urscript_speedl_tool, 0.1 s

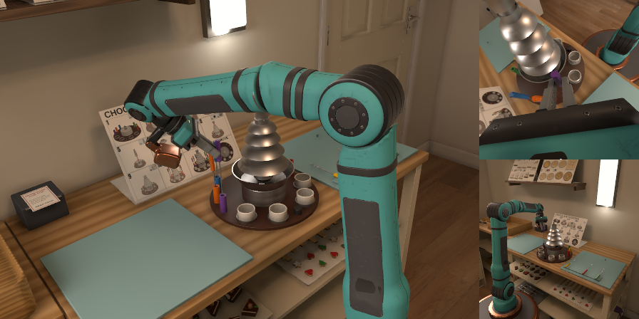R -95 522 1030, 70 71 9, 13 0 -99, 12. Camera 729, -3 47 88, 100 5 0

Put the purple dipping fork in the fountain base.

speedl(in_tool([-0.055, 0.003, 0.049, 0.05, -0.04, 0.05]), a=5)
rq_move(241)
